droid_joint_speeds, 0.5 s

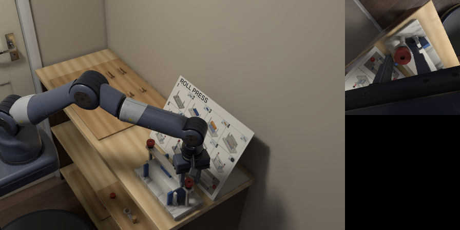R joints 55 64 32 0 83 57, 430 -530 151, 0 0 -100, -93 37 0, 40. Torso joints 563. Base. Camera -165 -1126 1122, 50 59 -63, 78 -62 4

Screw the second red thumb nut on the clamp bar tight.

[0.00, 0.01, -0.01, 0.00, 0.01, -1.95, 0.64, 0.000, 0.000, 0.000, 0.000]
